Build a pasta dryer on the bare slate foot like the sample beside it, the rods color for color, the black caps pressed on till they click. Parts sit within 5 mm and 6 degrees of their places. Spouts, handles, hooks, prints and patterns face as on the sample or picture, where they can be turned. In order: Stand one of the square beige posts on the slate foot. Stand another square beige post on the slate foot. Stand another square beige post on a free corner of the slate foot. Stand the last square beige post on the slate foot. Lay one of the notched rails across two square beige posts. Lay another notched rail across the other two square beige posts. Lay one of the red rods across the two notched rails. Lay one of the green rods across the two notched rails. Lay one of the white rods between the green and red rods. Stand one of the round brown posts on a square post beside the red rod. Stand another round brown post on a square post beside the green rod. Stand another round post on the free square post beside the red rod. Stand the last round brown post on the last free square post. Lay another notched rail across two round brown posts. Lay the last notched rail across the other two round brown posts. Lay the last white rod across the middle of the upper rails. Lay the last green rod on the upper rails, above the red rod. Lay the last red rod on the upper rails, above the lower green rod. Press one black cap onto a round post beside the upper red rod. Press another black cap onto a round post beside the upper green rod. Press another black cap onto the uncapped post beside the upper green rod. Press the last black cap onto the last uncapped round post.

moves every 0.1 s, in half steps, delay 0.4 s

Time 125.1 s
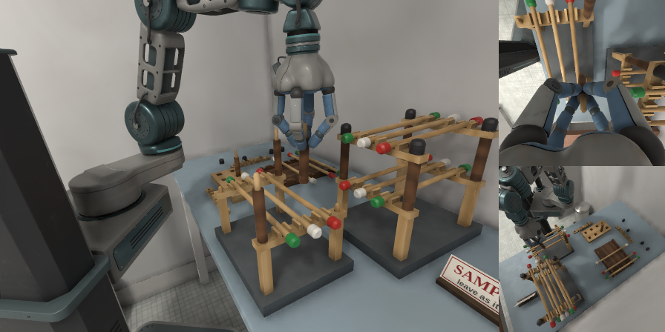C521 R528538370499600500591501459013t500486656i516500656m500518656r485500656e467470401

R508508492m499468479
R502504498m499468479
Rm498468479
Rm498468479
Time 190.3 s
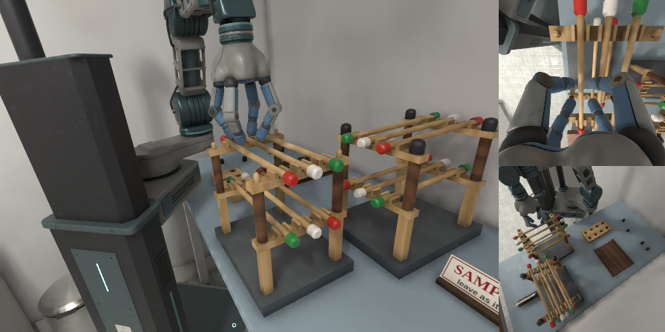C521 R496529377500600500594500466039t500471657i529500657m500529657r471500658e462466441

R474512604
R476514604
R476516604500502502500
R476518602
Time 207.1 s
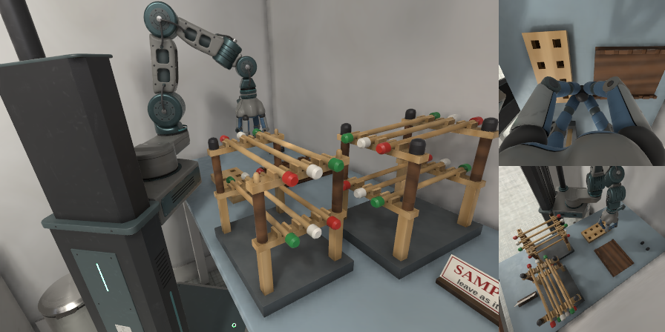C521 R500564477500600501593500462016t500483656i517500657m500518657r482500657e437463473

R521450408
R523450408500498500500
R521452406
R521454406
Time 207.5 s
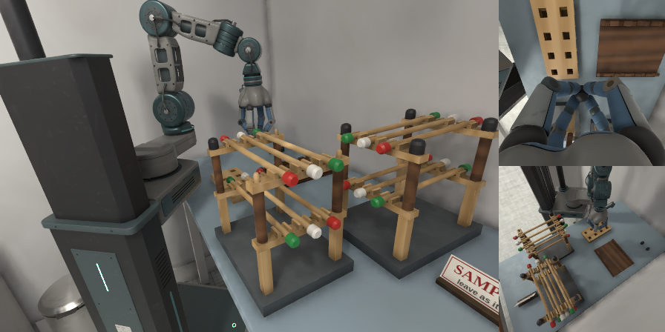C521 R504553457500600500593500464016t500483656i517500657m500518657r482500657e438462471

R521458406498498502500
R521462408
R519468416
R517476426
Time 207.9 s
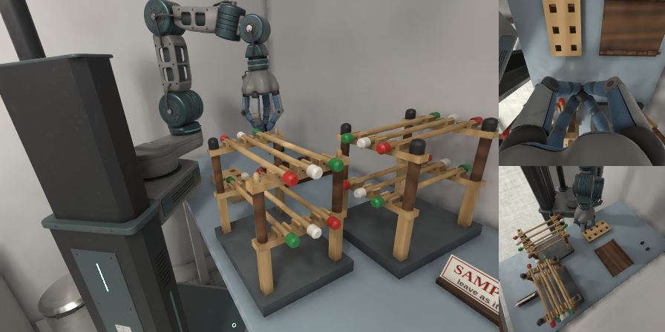C521 R509542437501600501594500465016t500483656i517500657m500518657r482500657e446462466

R513486442500498500500
R509492458
R506498476
R504504490
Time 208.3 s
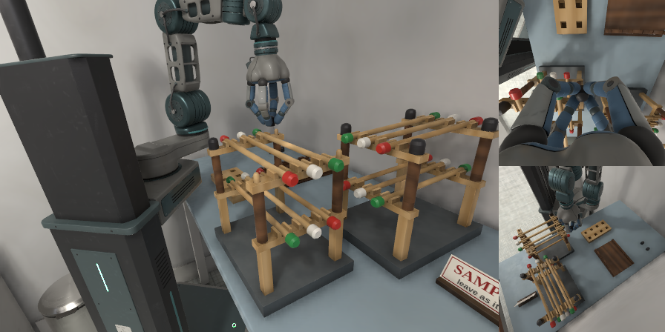C521 R513534418500600500594500466016t500483656i517500657m500518657r482500657e456463459

hold
hold
hold
R500504502
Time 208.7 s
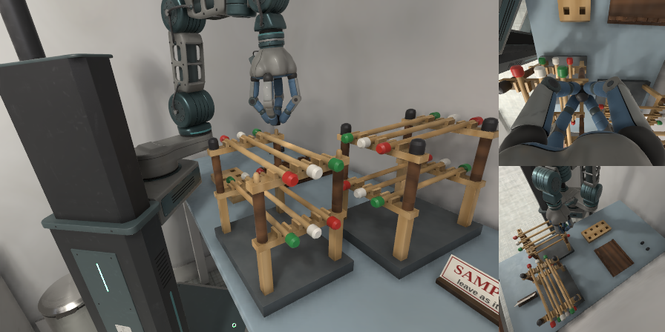C521 R515532410500600500594501467016t500483656i517500657m500518657r482500657e459463455

R500510502t500519490i469501479r532501478
R498518502
R498522500
R500528500
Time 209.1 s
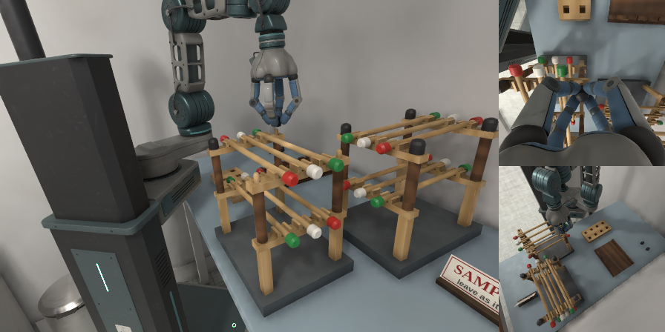C521 R515533410500600500594500467016t500483656i517500657m500518657r482500657e459463455

R500530500
R500530502
R500534502500500500500
R500532502t500521488
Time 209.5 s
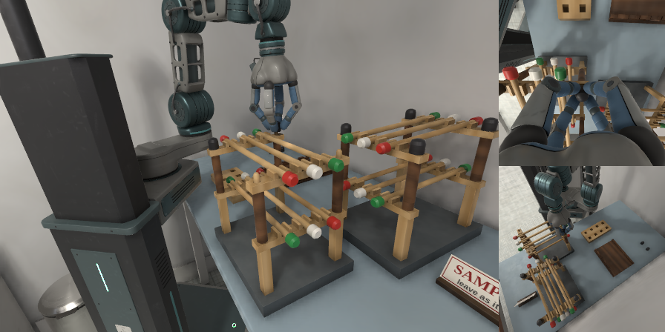C521 R515538410500600500594500466016t500483656i517500657m500518657r482500657e459463455

R500530502
hold
hold
R500518502t500511494i484500491m500483491r517500491
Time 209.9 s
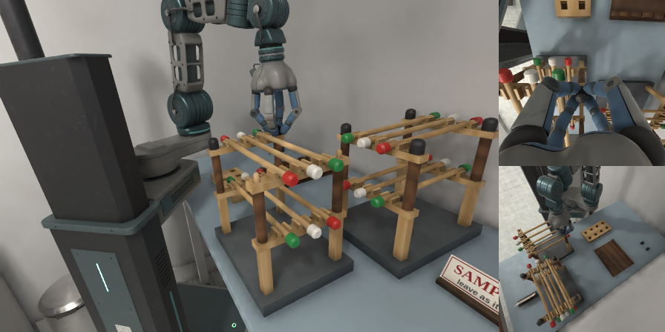C521 R515540410501600499594499466016t500483656i517500656m500518656r483500656e459463455

R500506502t500500501i500500501m500499500r500500501
R500502502t500498500i502500500m500502500r498500500
R500498500t500496500i504500500m500504500r496500500
R500490500t500491500i509500500m500509500r491500500
R500478500t500490500i510500500m500510500r490500500
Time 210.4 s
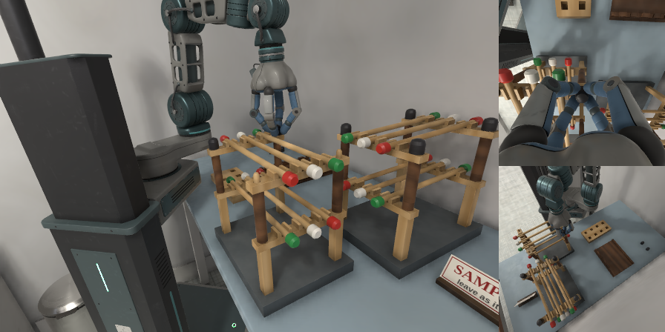C521 R515539410500600500594500466017t500482656i518500656m500518656r482500657e459463455

R500466504i507500500m500507500r493500500
R502460510t500497500i503500500r497500500
R502468532m500500501
R501482558t500500501
